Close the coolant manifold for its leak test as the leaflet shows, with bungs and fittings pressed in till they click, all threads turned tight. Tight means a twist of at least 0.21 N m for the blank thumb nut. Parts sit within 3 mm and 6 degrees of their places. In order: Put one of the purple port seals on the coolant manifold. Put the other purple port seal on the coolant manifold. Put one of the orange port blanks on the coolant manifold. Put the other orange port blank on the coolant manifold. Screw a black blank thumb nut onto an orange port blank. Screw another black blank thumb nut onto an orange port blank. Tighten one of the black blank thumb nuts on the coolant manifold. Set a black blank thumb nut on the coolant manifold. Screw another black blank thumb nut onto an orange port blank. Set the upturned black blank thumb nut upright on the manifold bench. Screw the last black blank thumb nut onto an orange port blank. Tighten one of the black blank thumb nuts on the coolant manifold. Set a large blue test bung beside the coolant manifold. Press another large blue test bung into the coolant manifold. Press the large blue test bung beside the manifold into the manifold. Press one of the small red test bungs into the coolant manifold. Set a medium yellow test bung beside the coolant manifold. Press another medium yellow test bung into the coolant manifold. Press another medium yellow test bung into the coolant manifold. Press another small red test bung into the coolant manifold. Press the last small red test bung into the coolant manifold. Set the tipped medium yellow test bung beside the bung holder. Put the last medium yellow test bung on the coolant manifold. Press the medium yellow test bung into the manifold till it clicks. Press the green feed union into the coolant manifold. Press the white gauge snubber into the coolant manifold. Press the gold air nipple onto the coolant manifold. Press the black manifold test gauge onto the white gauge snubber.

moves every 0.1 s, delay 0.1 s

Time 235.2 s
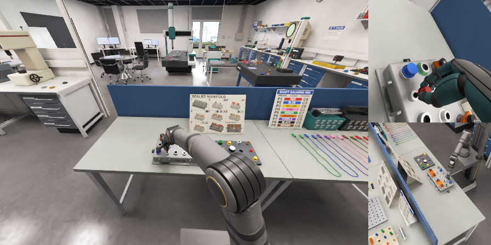C536 R477631369500600500454500589007t513529604i520547605m506550605e527557282

hold
R502499500
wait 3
R501502499502500501500
R500505497503500502500
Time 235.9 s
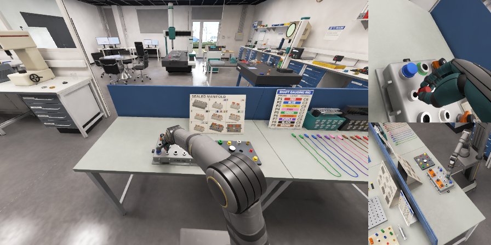C536 R477631369500600500454500589007t513529604i520547605m506550605e527557282

R500506498
R500506499
R501505502
R501505502
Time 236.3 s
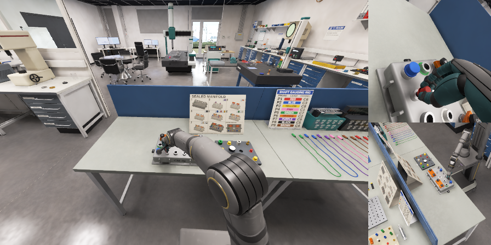C536 R477633368498600503454497588007t513529604i520547605m506550605e527557281

R501506502
R501507500
R501509499
R501511499t501510497i499495498
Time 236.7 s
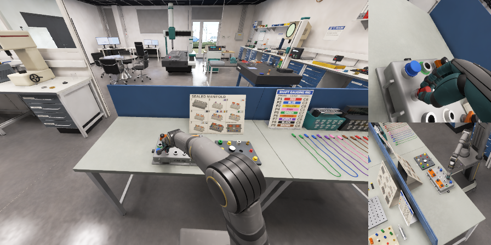C536 R477634369498600503454496588006t513529604i520547605m506550604e527557282

R501513498t502511497m499495499
R500513498t502512496
R501513497
R501511498i499495498
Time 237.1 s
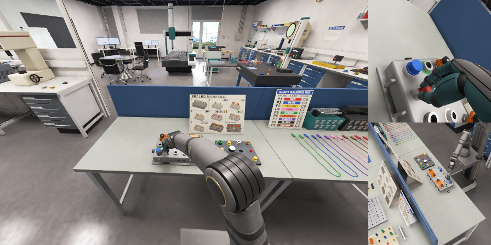C536 R477636369498600504454496588005t513530604i520547605m505550604e526558282

R501504499t501510497
R501501501
R501500501
hold
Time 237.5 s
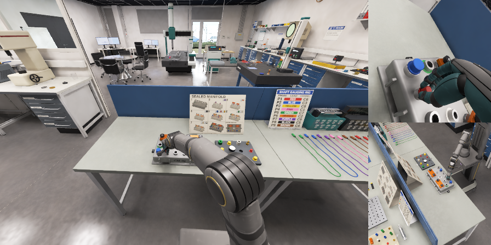C536 R477636368498600504454496588005t513530604i520547605m505550605e526558282

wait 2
Rt501506498i499498499m500498499
Rt500501500i500500501m500499500
R502500500t500499500i500501500m500501500
R502498500t500498500i500501500m500502500
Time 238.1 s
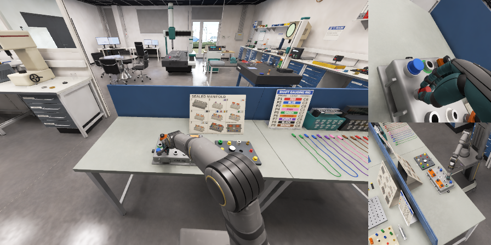C536 R477636368498600503453496588008t513528605i520548606m505550605e526558282

R502492500t500498500i500502499m500503500
R505483501t500497500i500503500m500503500
R519475504t500492500i500511500m500509500
R537472507t500488500i501515500m500512501
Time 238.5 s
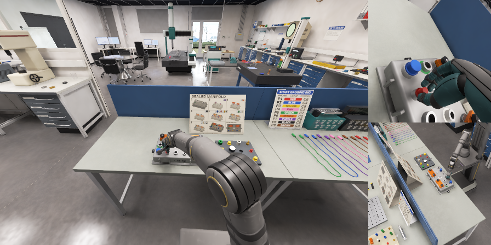C536 R478634368498600503454497588013t513526605i520551605m505553605e527557282

R557474511i500512500m501509501
R571480513499500500500i499505500m501504500
R579487515
R582494516499500499500
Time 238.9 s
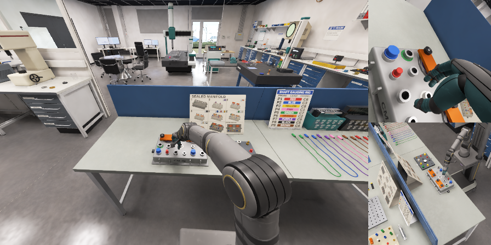C536 R495626372498600503454497589035t513515605i520564605m505563605e534555279

R582503516
R581510515499500499500e516503510
R581517515
R580522515
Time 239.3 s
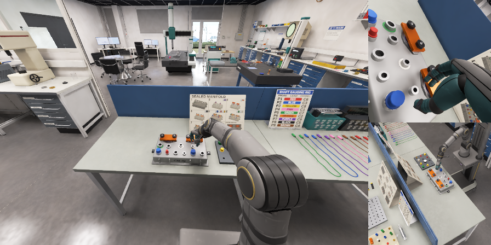C536 R521627377499600502454498589036t513515605i520564605m506563605e541554280

R579527515
R577530514499500499500
R572530513
R565529512
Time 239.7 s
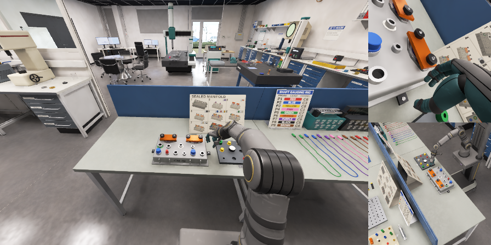C536 R549637382500600500454499589036t513515605i520564605m506563605e549559289

R552524509
R538519507
R522511504
R511505502
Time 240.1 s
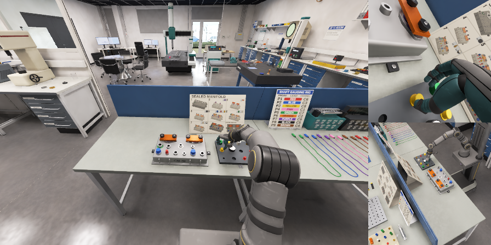C536 R562643384500600500453500589036t513515605i520564605m506563605e555563294

hold
R501500500
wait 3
R500500500
hold
R499501500
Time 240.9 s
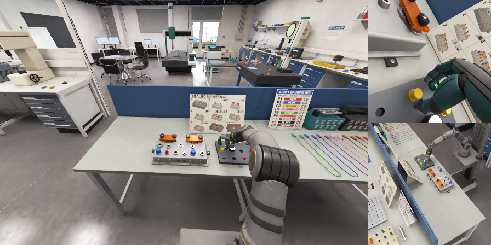C536 R564644385500600500454500589036t513515605i520564605m506563605e556565295

hold
hold
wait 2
R501506500t500506500i500495500m500495500
R501512500
